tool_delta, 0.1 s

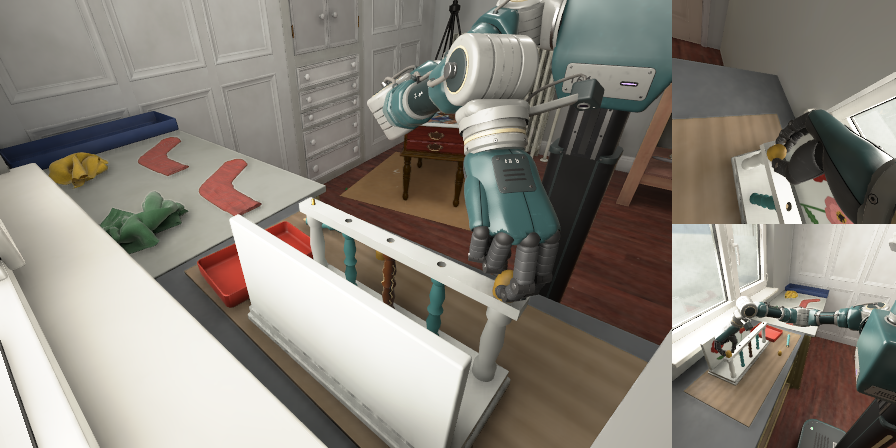R 173 274 294, 0 100 0, 3 0 -100, 17, tips 16 30 124, 24 64 126, 6 61 125, -10 41 57, -21 40 52. Base. Camera 484, -3 55 84, 100 5 0

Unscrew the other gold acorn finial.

R500499500500500500485t501525491i498483495m500487494r500502499l500501499 B500500500
